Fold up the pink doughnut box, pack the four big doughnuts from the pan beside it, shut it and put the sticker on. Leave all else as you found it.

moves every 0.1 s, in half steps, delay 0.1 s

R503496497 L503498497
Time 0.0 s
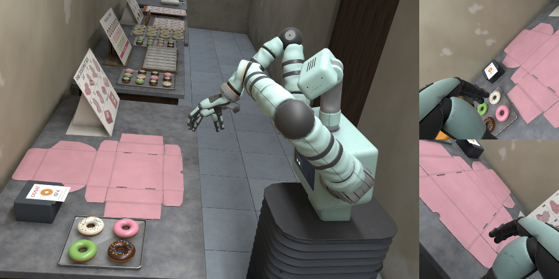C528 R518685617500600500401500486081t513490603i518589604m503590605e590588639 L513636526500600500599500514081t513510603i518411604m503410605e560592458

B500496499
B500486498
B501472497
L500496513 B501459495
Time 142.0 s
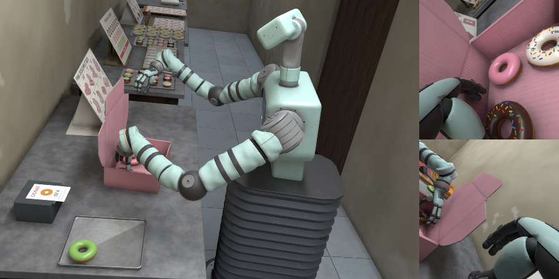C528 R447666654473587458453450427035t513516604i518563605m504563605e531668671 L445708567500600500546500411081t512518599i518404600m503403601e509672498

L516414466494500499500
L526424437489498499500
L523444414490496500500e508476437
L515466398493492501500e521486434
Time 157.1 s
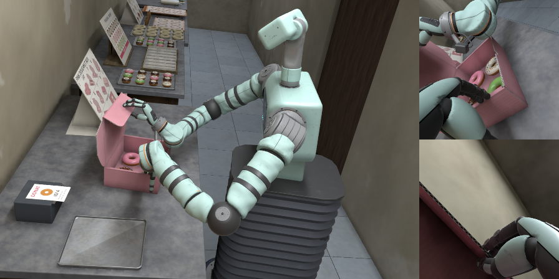C528 R442659588400504508496400501007t513535604i518554607m504555608e524676649 L473698535498600507523508403076t513503605i518417606m504411604e531673464

R517484499t500497500i499500499m500501499e499494511 Lt500489500i500511500m500510501
R530474499t500493501i499504499m500503499 L502498499t500490499i500513500m500511500
R550468498t500487501i500508498m500508498 L503486500t500490500i500513500m500512500
R567464500499500498500t500485501i501511497m500510497 L501470502500498500500t500495500i500511500m500512500
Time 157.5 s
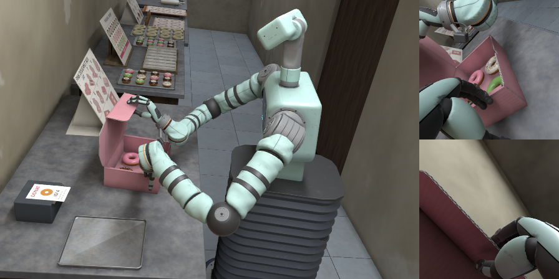C528 R447655588400505508495400500015t513530604i517558607m503558607e524675652 L473698535498600507523507403051t513491604i518428605m504426605e531673464

R560466513490500488500t500488500i501509497 L498474501508488501500t500496500i500506500m500505500
R543472524481500477500i501502499m500502499e521514514 L496484501517476502500t500497500i500504500m500505500
R531476529477500475500t500496500i500498501e519514508 L491488502521472501500t500494499i500503499m500502499
R525478531476502473500m500497501e518518500 L490490500523472499500t500499500i500501500m500502500
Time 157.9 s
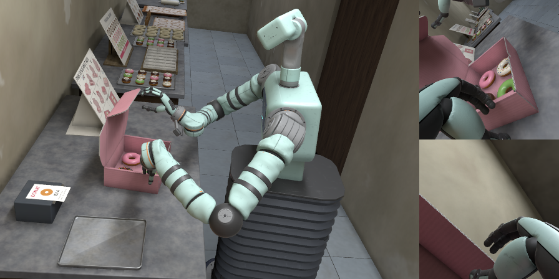C528 R459649591402518506483402510036t513517604i518566604m503566605e529679655 L471694535497599515534515407038t513486604i518436605m504435605e532673462

R521480532474502475500 L489490499520472499500t500497500i500503500m500502500
R517482533473500476500i500498500 L489490499520472499500t501490498i500507499m500504499
R512482534473500476500i500499500 L489490499520472499500t500501500i500499500m500501500
R511484532474500477500 L489490499520470499500e525528515
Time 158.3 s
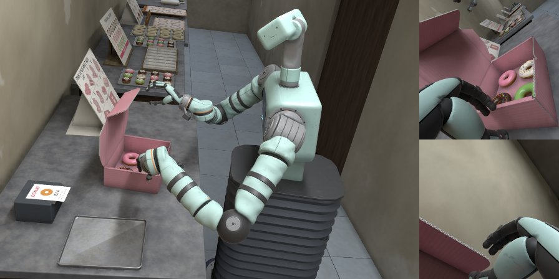C528 R463646598408538500464412529036t513515605i518563605m503563605e533683655 L468692535493595530553529421027t513479604i518441604m504438605e538678463

R507488533472500479500 L487490497520470496500i500496501e522528518
R502488534472500479500 L487488497520472496500
R499492537471498477500 L485488497520472496500
R495494538471496477500e504508486 L483488495519472495500
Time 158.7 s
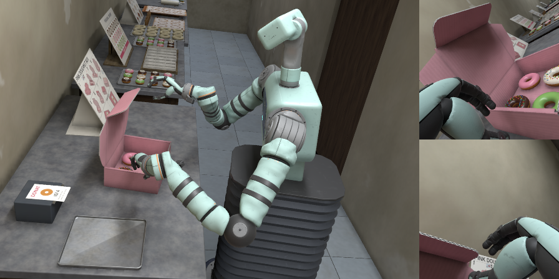C528 R464645604416553489449428546035t513515605i518563605m503563605e536687651 L465689535488590542570538440035t513484604i518437605m504437605e544683465

R490496539472496479500e501504489 L483486495519472495500
R489498540471496480500e501504489 L482486497521472494500
R484502541471496480500 L479486494519472492500
R480506542471494480500 L478484492519472492500
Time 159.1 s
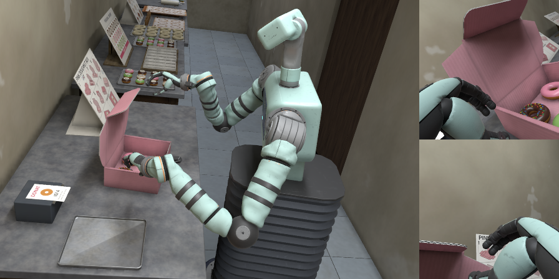C528 R461645612426562473436449558035t513515605i518563605m503563605e537688648 L460687534482583553583541463035t513485604i518437605m504437605e546687469

R476510543472492482500 L478482492521474491500
R470516545472490482500 L475480492521474488500
R464522548472486482500 L472478492521474488500
R460526549472484484500e502488537 L470476491521476488500
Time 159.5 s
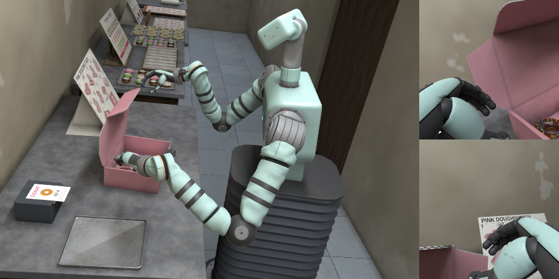C528 R455649621439564454426473561035t513515605i518563605m503563605e537688648 L454683532477576561592538487035t513485604i518437605m504437605e546690474

R454532548473482486500 L468474490520476486500
R448538550474480487500 L466470489521476485500
R442546552475478492500 L463468489520478484500
R441548548479476494500 L458464490522480482500
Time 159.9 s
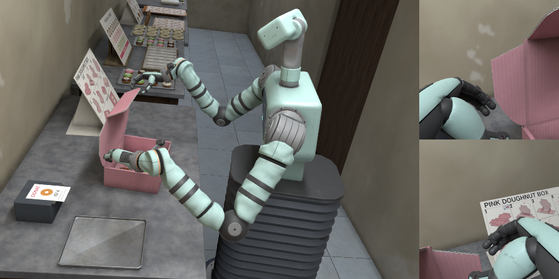C528 R444657631455558433415494552035t513515605i518563605m503563605e537685656 L446677530474568569596527510035t513485604i518437605m504437605e541691479

R464528532487486497500 L454458488523482481500e451482522
R490508510 L451454488525484483500
L449448488525486483500
L450446489523488481500
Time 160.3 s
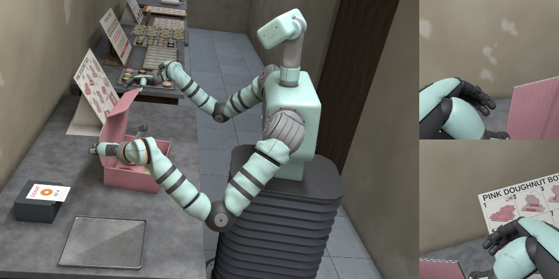C528 R438662637462553424411500545035t513515605i518563605m503563605e536683660 L435668528474558577596509525035t513485604i518437605m504437605e531687483

L469464494514492489500
R501498502
hold
hold
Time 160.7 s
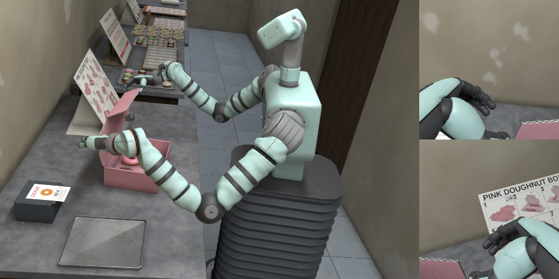C528 R438662637462553424411500545035t513515605i518563605m503563605e536683660 L429662527475553581595500530035t513485604i518437605m504437605e523681484

hold
hold
R502496499 L502498499
R503496497
R503496497
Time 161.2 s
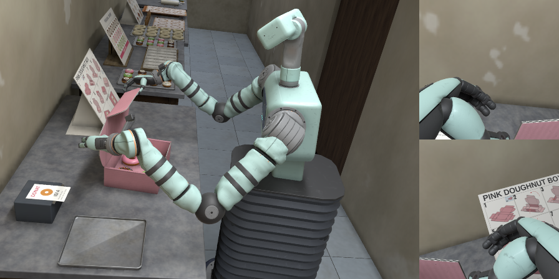C528 R438662637462553425411500545035t513515605i518563605m503563605e536683660 L429662527475553581595500530035t513485604i518437605m504437605e523681484

hold
hold
R502496470t500503500i500497500m500497500 L507498531t500497500i500503500m500502500
R501498445497500500500t500505500i500495500m500495500 L511498558501500502500t500495500i500505500m500505500
R499498449t500505500i500495500m500495500 L510498554i500505500
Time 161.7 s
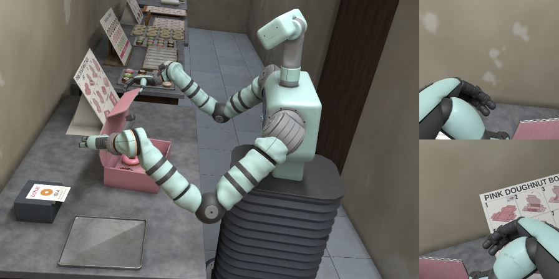C528 R438662634462553425411500545034t513516605i518563605m503563605e536683658 L429662529475553581595500530034t513484604i518438605m504438605e523682485

R499496464t500505500i500495500m500495500 L506498536t500496500i500505500m500505500
R500496482t500504500i500495500m500495500 L504496517t500496500i500505500m500505500
Rt500504500i500495500m500494500 Li500505500m500505500
Rt500505500i500495500m500494500 Lt500496500i500505500m500505500
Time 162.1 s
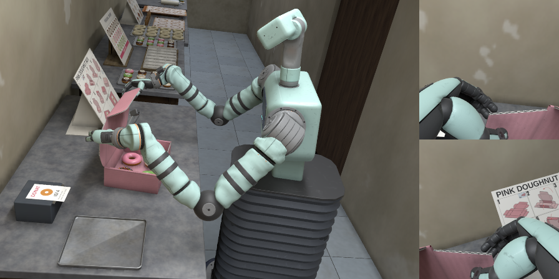C528 R437662625462552424411500545022t513521605i518556605m503556606e535684654 L430662538474553581595500530022t513479604i518444605m504444605e522683490

R503496500i500495500m500494500 L503496500t500496500i500505500m500505500
Rt500505500i500495500m500494500 Lt500496500i500505500m500505500
Rt500505500i500494500m500494500 Lt500496500i500506500m500505500
Rt500505500i500494500m500494500 L503498500t500496500i500506500m500505500
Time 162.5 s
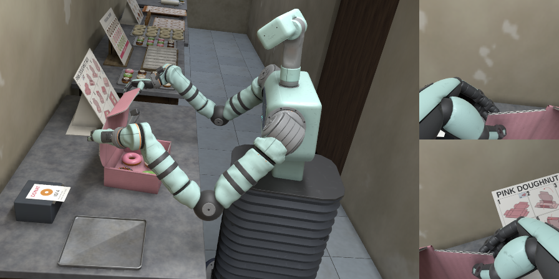C528 R437662625462552424411500545011t513526605i518550606m503549606e535684654 L431662538474553581595500530012t513475604i518450606m504450605e522683490

R504498499t500505500i500494500m500494500 L503498500500498500500t500496500i500506500m500505500
R509498498500504500500t500503499i500497499m500499499 L511498501500494500500t500496500i500505500m500505500
R517498496500510500500t501509497i500495498m500497498 L521498501500488500500t500496500m500500499
R526496491500518500500t501514494i499493496m500495496 L528498503500482500500t500498500i500504499m500502499
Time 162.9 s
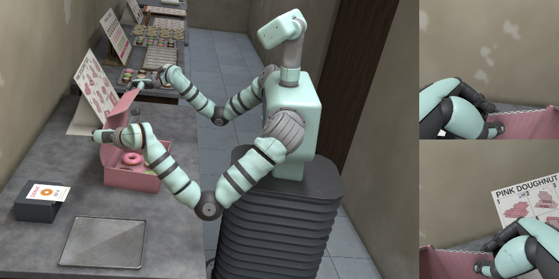C528 R438662625461553424411500546002t513530605i518544606m503545607e535685654 L431662538472553580595500532003t513471604i518456606m504455606e523684490

R530496489500524500500t501515494i499492496m500493496 L532496507500476500500t501492497i499506498m500504498
R531496485500526500500t502515494i499492496m501491495 L534496513500474500500t502486494i499509496m500506497
R534498478500526500500t503513495 L536498519500474500500t503485494i498510496m500507497
R533498471500528500500e514522457 L536498525500472500500
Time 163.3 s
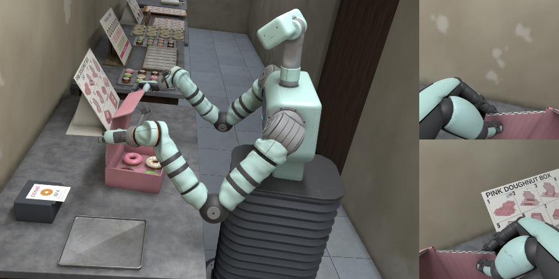C528 R443662624449553432420500560000t511533603i517543604m503547606e539689649 L437663539459553575588500548000t511468604i518458605m504454606e528689495

R531498465498528501500t505511497i500490496m500489495e512516467 L535498531503472500500t505489496i499511495m500508496e515520547
R530500458497528503500e513514471 L535502536503472500500i500513494e515514537
R530504455497528503500e512510470 L534504539501470502500e514510533
R526506456497528503500t503512495i498488495m501494497e509508470 L532506539503470503500e510508531
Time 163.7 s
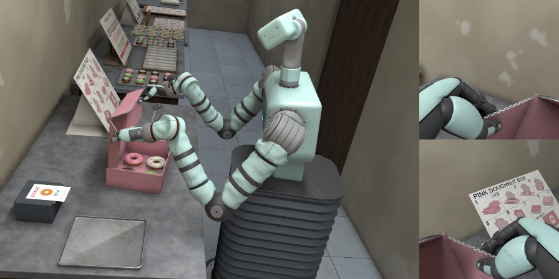C528 R450662618435552445435500576000t512533604i519544605m503544605e543694641 L444663543444552565575500566000t512467603i519456606m503456605e532694504

R521506457497526503500e502506470 L527506540503474503500t502487495m501503498e504504530
R515506462498520501500t501514494i498489495m501497498e498502473 L520506538501480502500t501486495i497513495m500501500e500502528
R512506464500514503500e500500482 L517506533503486503500e501500520
R521514472497506505500e513506510 L523512522504494505500e509504492
